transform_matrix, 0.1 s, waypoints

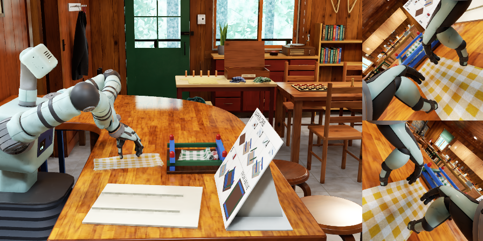R 441 40 1046, -1 9 -100, 88 47 3, 54, tips 13 6 104, 18 73 105, 3 73 105. L 423 124 1045, 5 -9 -99, -100 1 -5, 54, tips 13 -6 104, 18 -73 105, 3 -73 105. Base. Camera 695 -1695 1626, -3 97 -24, 100 3 0
right matrix: -0.470 0.883 -0.011 0.441 0.879 0.469 0.090 0.040 0.085 0.032 -0.996 1.046; gripper: 0.054; thumb: 0.013 0.006 0.104; index: 0.018 0.073 0.105; middle: 0.003 0.073 0.105
left matrix: -0.012 -0.999 0.046 0.423 -0.995 0.007 -0.095 0.124 0.094 -0.047 -0.994 1.045; gripper: 0.054; thumb: 0.013 -0.006 0.104; index: 0.018 -0.073 0.105; middle: 0.003 -0.073 0.105
base: 0.000 0.000 0.000

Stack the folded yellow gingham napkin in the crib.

right matrix: -0.455 0.891 -0.002 0.443 0.887 0.453 0.091 0.042 0.082 0.040 -0.996 1.043; middle: 0.004 0.073 0.105
left matrix: 0.010 -0.999 0.047 0.420 -0.996 -0.014 -0.084 0.124 0.085 -0.046 -0.995 1.043; gripper: 0.055; thumb: 0.013 -0.005 0.104
